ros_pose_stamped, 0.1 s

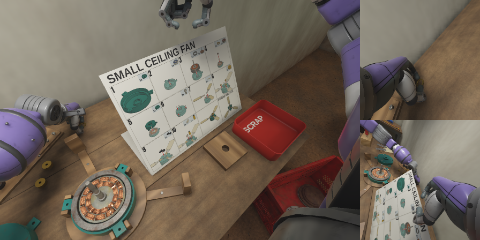R 462 -332 322, 0 0 -100, 61 79 0, 16, tips 17 25 106, 17 69 108, 6 44 74, -10 40 66. L 683 -36 -5, 0 -1 -100, -92 38 -1, 9, tips 18 -30 106, 18 -64 107, 6 -43 68, -10 -40 61. Base. Head -40 49. Camera 152 -50 488, 50 -42 -76, -65 -76 0
right_pose: {position: {x: 0.4623, y: -0.3316, z: 0.3219}, orientation: {x: 0.322, y: 0.947, z: 0.002, w: 0.001}}
right_gripper: {position: 0.0158}
right_thumb: {thumb_x: 0.0167, thumb_y: 0.0253, thumb_z: 0.1062}
right_index: {index_x: 0.0173, index_y: 0.0687, index_z: 0.1079}
right_middle: {middle_x: 0.0063, middle_y: 0.0435, middle_z: 0.0740}
right_ring: {ring_x: -0.0099, ring_y: 0.0405, ring_z: 0.0660}
left_pose: {position: {x: 0.6834, y: -0.0360, z: -0.0048}, orientation: {x: 0.557, y: -0.831, z: 0.004, w: 0.001}}
left_gripper: {position: 0.0087}
left_thumb: {thumb_x: 0.0176, thumb_y: -0.0299, thumb_z: 0.1060}
left_index: {index_x: 0.0177, index_y: -0.0638, index_z: 0.1071}
left_middle: {middle_x: 0.0063, middle_y: -0.0433, middle_z: 0.0684}
left_ring: {ring_x: -0.0099, ring_y: -0.0403, ring_z: 0.0609}
base: {forward: 0.0000, left: 0.0000, turn_left: 0.000}
head: {pan: -0.705, tilt: 0.859}

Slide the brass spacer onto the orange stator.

right_pose: {position: {x: 0.4628, y: -0.3318, z: 0.3216}, orientation: {x: 0.322, y: 0.947, z: 0.001, w: 0.001}}
right_gripper: {position: 0.0161}
right_thumb: {thumb_x: 0.0166, thumb_y: 0.0253, thumb_z: 0.1061}
right_index: {index_x: 0.0173, index_y: 0.0686, index_z: 0.1079}
right_middle: {middle_x: 0.0063, middle_y: 0.0431, middle_z: 0.0736}
right_ring: {ring_x: -0.0099, ring_y: 0.0405, ring_z: 0.0661}
left_pose: {position: {x: 0.6827, y: -0.0355, z: -0.0072}, orientation: {x: 0.557, y: -0.831, z: 0.002, w: 0.001}}
left_gripper: {position: 0.0000}
left_thumb: {thumb_x: 0.0176, thumb_y: -0.0317, thumb_z: 0.1050}
left_index: {index_x: 0.0182, index_y: -0.0605, index_z: 0.1063}
left_middle: {middle_x: 0.0063, middle_y: -0.0433, middle_z: 0.0649}
left_ring: {ring_x: -0.0099, ring_y: -0.0413, ring_z: 0.0584}
base: {forward: -0.0002, left: 0.0001, turn_left: 0.000}
